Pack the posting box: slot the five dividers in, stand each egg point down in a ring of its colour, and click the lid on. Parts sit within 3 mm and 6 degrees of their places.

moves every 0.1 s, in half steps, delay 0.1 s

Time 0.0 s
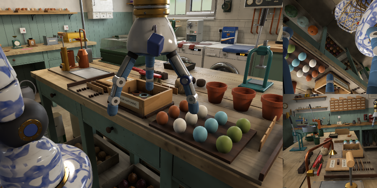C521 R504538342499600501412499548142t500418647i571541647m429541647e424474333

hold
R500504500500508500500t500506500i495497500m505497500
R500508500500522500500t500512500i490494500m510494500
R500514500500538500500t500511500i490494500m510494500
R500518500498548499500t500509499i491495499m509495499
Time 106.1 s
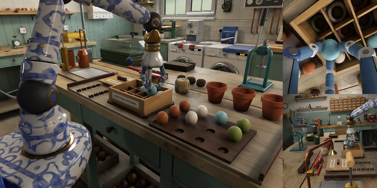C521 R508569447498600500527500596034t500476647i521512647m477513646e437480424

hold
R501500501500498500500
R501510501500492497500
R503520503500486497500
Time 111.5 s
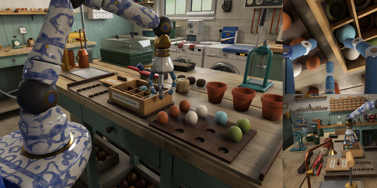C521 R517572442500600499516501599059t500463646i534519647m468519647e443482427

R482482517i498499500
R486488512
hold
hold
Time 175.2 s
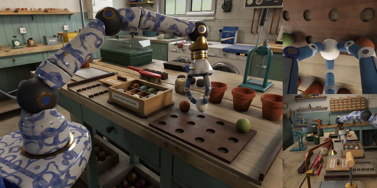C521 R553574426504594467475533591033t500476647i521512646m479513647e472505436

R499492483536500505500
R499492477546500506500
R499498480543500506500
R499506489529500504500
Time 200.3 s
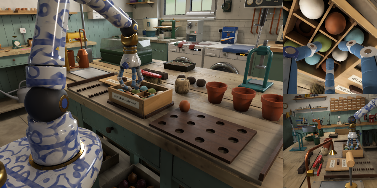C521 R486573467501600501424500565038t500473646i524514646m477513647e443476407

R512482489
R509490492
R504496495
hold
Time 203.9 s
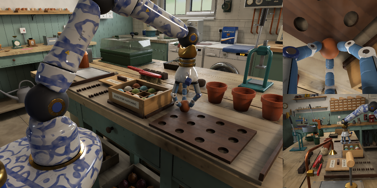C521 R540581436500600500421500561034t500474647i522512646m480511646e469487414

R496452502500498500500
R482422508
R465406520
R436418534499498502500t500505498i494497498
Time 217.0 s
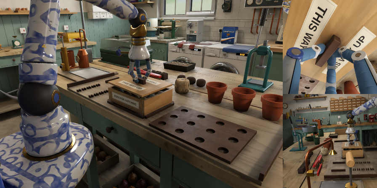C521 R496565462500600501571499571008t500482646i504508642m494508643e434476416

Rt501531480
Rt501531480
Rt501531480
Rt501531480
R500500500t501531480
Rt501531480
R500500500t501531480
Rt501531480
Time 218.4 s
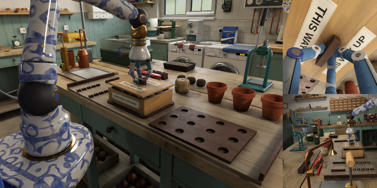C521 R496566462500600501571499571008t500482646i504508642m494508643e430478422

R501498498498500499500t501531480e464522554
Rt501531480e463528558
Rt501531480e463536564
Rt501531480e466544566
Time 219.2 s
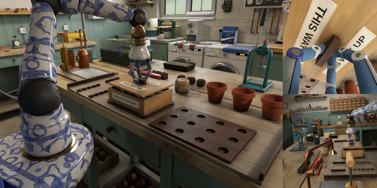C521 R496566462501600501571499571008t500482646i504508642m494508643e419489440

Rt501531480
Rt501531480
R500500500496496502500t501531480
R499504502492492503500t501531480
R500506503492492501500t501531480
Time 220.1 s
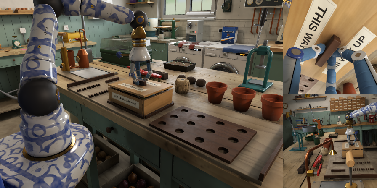C521 R496568462500600496567503574008t500482646i504508642m494508643e420490442

R501500508500500500500t501531480
R500500506503500500500t501531480
R500502503504500498500
R500504500506500500500
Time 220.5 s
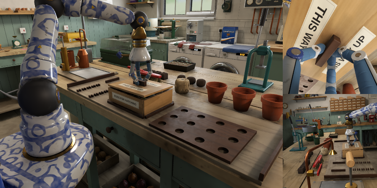C521 R496568463499600496567503574008t500482646i504508642m494507643e420490442

R500504500506500500500
R502504501504500498500
R500504500
hold
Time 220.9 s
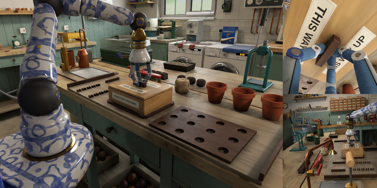C521 R496569463500600499567500574008t500482646i504508642m494507643e420489441

Rt501531480
Rt501531480
Rt501531480
R502502501t501531480
R502506501t501531480
R502508501
R500512500t501531480
R500516500t501531480
R500520500t501531480
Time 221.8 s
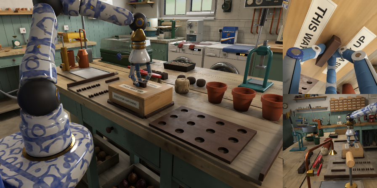C521 R496569463501600499567500574008t500483645i504508642m494508643e420489441

R502522501t500530481
hold
hold
R502514501
R502506501
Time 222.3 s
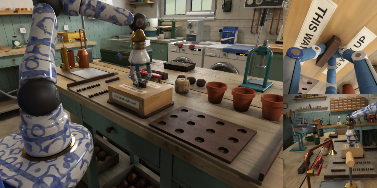C521 R495570463500600499567501574008t500483645i504508642m494508643e420489441

R502500501e496502505
R502494501
R502494501
R502494501
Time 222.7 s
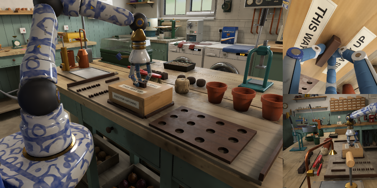C521 R496569463500600499567501574008t500482646i504508642m494508643e420490442

hold
hold
R500498500500500500500
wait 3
R500500500t500520490i484487487m517487486
Rt500503498i497497498m503497498
Rt500499500i501500500m499500500
Rt500499500i502500500m498500500
Rt500499500i502501500m498501500
Rt500498500i502501500m498501500
Rt500492500i512504501m489504501
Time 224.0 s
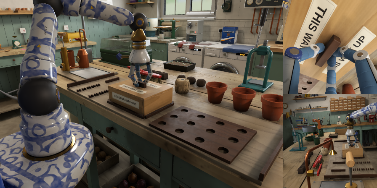C521 R496569463500600499567501574015t500479646i507510643m491510643e420490442

Rt500489500i517505502m485505502
Rt500489500i514504503m488504502
Rt500492500i508502502m493502502
R500490500t500497501i503500502
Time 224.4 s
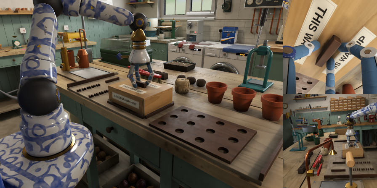C521 R496569463500600499567501574041t500467646i522514645m478514646e420490442

R502464501t500502501m498500501
R498436499i501500501
R491410492t500505500e488478468
R480398483t500510497i488492495m512493495e482476460
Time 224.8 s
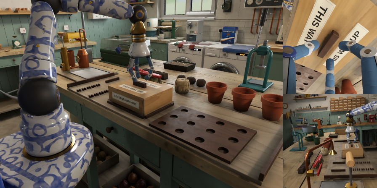C521 R495557462500600499567500574042t500469647i524514647m476514646e418486437

R471398472t500502500i500499500m499500500e475472452
R467410468i503501501m497501501e473474452
R470430471t500497501e476482463
R477456480
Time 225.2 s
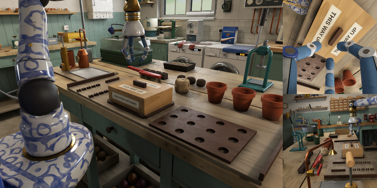C521 R489539456501600499567500574038t500472647i523513647m477513646e413481428

R491478489i501501500
hold
R500500500500500500500
hold
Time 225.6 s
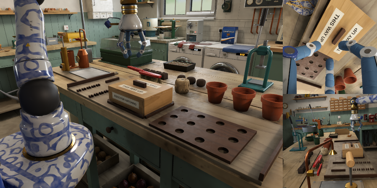C521 R488536455500600499567500574040t500472646i524514647m476514646e412481427

R500500500
hold
hold
hold
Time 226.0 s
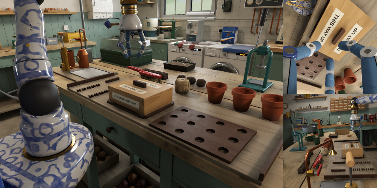C521 R488536455500600499567500574040t500472646i524514647m476514646e412481427

hold
hold
hold
hold
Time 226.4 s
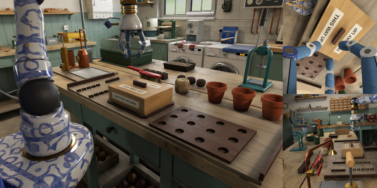C521 R488536455500600499567500574040t500472646i524514647m476514646e412481427

hold
hold
hold
hold
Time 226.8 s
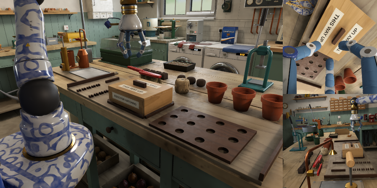C521 R488536455500600499567500574040t500472646i524514647m476514646e412481427

done
